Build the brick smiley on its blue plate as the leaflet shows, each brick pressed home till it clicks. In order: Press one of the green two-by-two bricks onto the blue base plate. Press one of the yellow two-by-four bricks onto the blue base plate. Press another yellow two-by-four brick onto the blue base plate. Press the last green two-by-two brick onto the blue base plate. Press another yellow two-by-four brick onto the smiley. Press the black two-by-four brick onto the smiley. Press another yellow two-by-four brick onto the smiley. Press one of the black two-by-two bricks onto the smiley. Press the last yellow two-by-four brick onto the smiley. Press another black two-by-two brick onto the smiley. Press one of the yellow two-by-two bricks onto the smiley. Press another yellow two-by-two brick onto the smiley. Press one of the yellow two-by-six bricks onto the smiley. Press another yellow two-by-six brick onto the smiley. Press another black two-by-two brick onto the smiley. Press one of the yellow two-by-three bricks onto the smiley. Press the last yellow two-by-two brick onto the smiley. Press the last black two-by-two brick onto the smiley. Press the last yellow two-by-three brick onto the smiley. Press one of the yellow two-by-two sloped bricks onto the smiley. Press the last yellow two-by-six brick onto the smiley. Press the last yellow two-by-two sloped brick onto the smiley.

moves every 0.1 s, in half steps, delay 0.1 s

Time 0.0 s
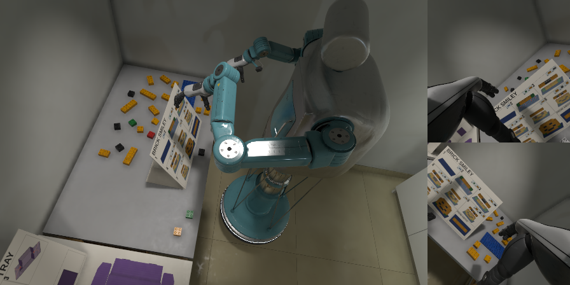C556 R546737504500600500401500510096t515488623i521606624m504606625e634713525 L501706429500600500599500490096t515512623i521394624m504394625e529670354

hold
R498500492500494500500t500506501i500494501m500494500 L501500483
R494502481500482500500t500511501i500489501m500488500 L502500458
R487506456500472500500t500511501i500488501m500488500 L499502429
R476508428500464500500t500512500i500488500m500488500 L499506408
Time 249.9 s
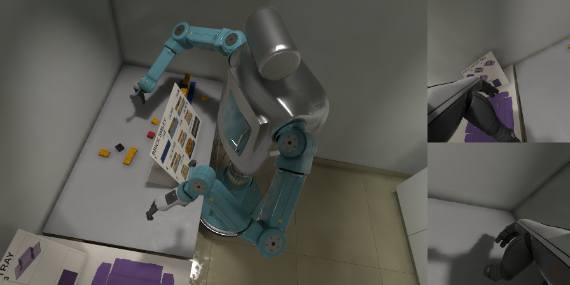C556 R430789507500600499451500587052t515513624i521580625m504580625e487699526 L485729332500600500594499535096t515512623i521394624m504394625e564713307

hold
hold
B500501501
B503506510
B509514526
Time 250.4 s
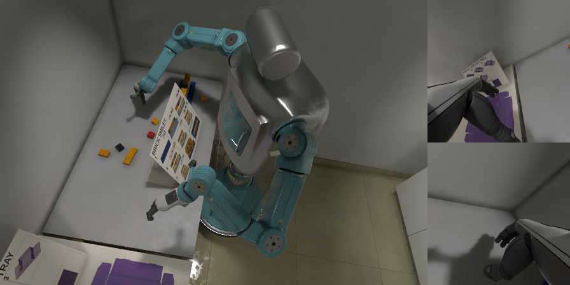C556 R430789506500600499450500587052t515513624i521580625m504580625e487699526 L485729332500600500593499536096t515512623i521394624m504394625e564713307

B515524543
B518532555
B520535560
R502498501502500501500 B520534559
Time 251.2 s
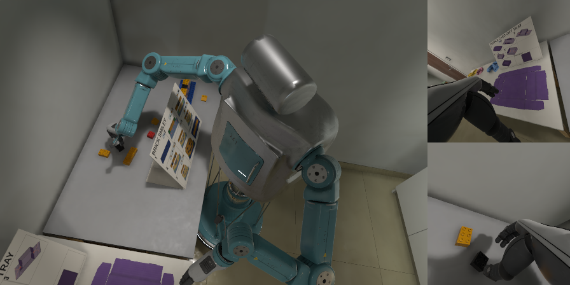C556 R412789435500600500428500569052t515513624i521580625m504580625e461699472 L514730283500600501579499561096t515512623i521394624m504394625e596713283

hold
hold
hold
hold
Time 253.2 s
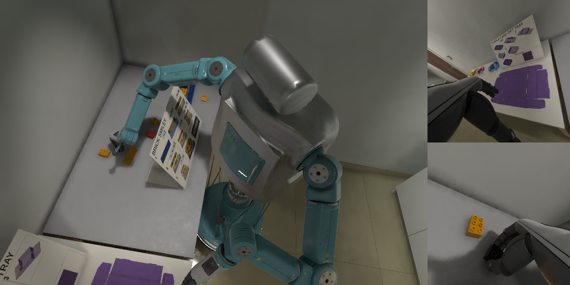C556 R412803436500600500428500570030t515522625i521567626m504566626e462707464 L514729283500600501579499561096t515512623i521394624m504394625e598713282

Rt501517496i500491498m501497498
Rt501517496i499490497m500495498
Ri499489497m500494498
R501484498
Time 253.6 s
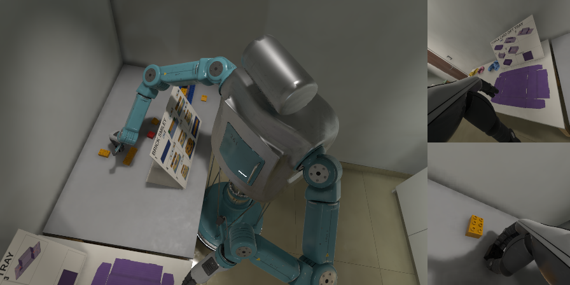C556 R412803436500600500428500570027t515525624i521567625m504567625e462707464 L514729283500600501579499561096t515512623i521394624m504394625e598713282

R499456497500498500500
R496426491500488500500
R496408485500474500500e492442543
R497400474500466500500
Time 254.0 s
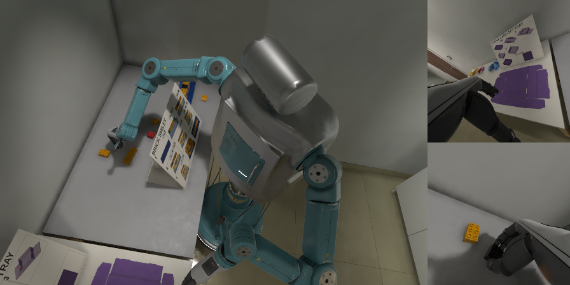C556 R411792435500600500424500565027t515525624i521566625m504567625e461703468 L514729283500600501579499561096t515512623i521394624m504394625e598713282

R498400468500464500500
R497400465500464500500
R497398465501464498500
R498398463501464498500
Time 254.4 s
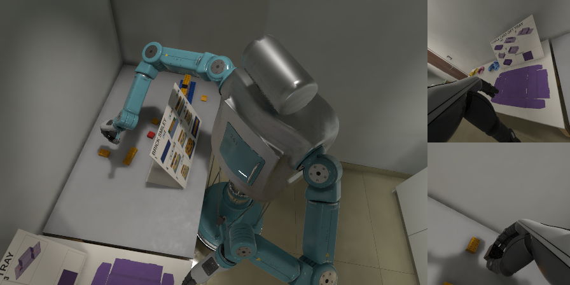C556 R411771428499600500410499543027t515525624i521566625m504567625e461691477 L514730283500600501579499561096t515512623i521394624m504394625e598713282

R497398461500464500500
R498406463500464500500
R498416468499464497500
R498432472499468497500
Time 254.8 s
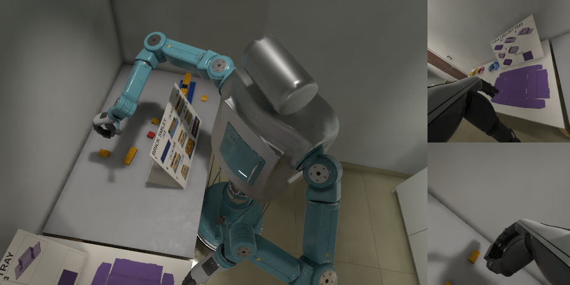C556 R411750420499600500402499518027t515525624i521566625m504567625e462683482 L514730283500600501579499561096t515512623i521394624m504394625e598713282

R498454481500476500500
R498476490500484500500
hold
R498498499
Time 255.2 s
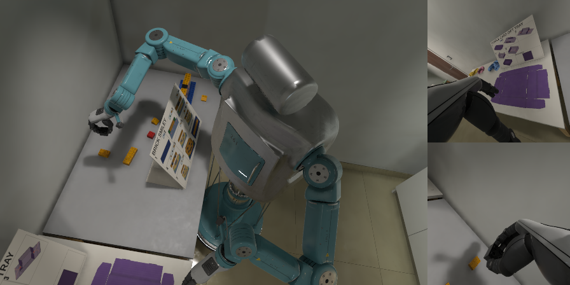C556 R410741417500600500400500502027t515525624i521566625m504567625e463680484 L514729283500600501579499561096t515512623i521394624m504394625e598713282

hold
hold
B499500499
B495499492
B488499480
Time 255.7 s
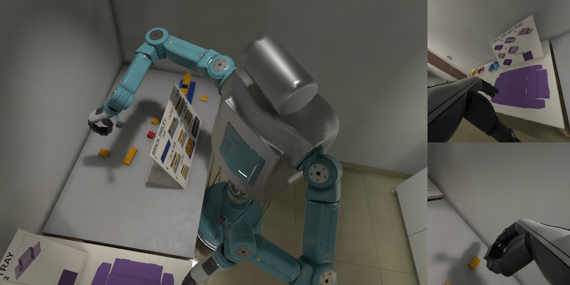C556 R410741418500600500400500502027t515525624i521566625m504567625e463680484 L514730284500600501580499561096t515512623i521394624m504394625e598713282

B480498466
B473498454
B466498444
R502500501 B461498436
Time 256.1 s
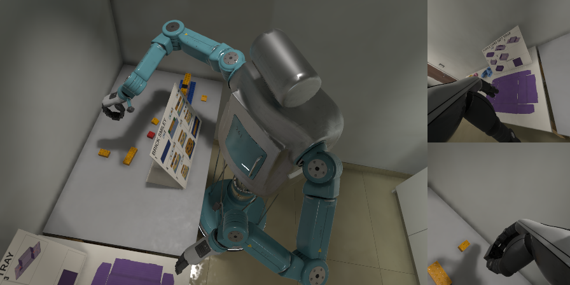C556 R421742443500600500401500514027t515525624i521566625m504567625e478680499 L508730298501600501586499551096t515512623i521394624m504394625e592713286

B459498430
B458498428
B459498430
B461498434
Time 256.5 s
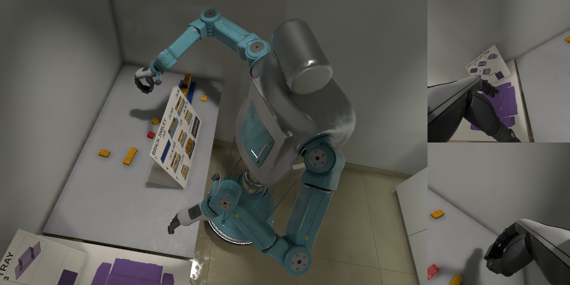C556 R448742486500600500406500535027t515525624i521566625m504567625e515680528 L502729325501600500595499531096t515512623i521394624m504394625e582713295

B465498441
B471498450
B478498462
B485498475
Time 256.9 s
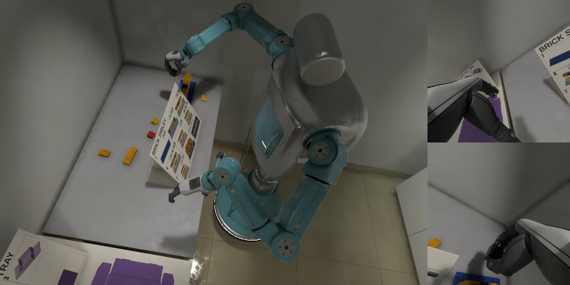C556 R477741515500600500414500550027t515525624i521566625m504567625e552680546 L502729347501600500599499514096t515512623i521394624m504394625e574713305

B493499489
hold
hold
hold
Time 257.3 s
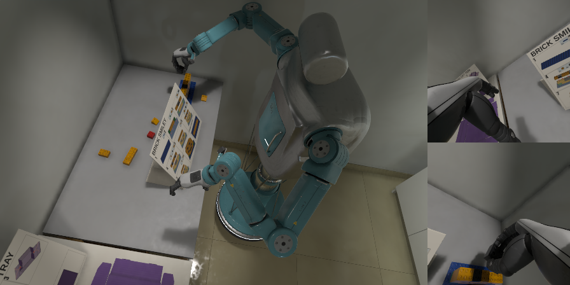C556 R482741519500600500415500553027t515525624i521566625m504567625e562680549 L502729351501600500599499511096t515512623i521394624m504394625e573713307

hold
hold
hold
hold
R501522514500492500500
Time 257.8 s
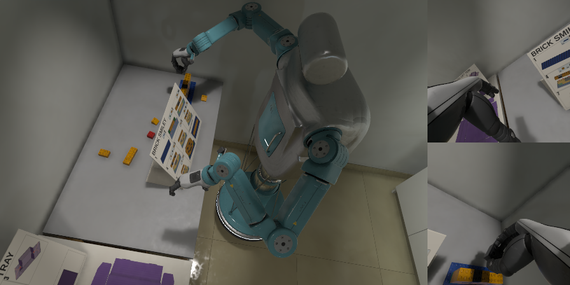C556 R482741519500600500415500553027t515525624i521566625m504567625e561680549 L502729351501600500599499511096t515512623i521394624m504394625e573713307

R502546530500486500500
R503570546500480500500
R504582552500476502500
R508588560500472502500
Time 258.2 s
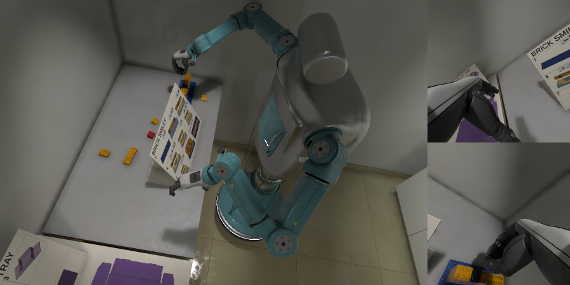C556 R482750525500600500411500545027t515525624i521566625m504567625e564681550 L502729351501600500599499511096t515512623i521394624m504394625e573713307

R513584563500470502500
R523572566500468500500
R531560566500468500500
R528546552500476502500
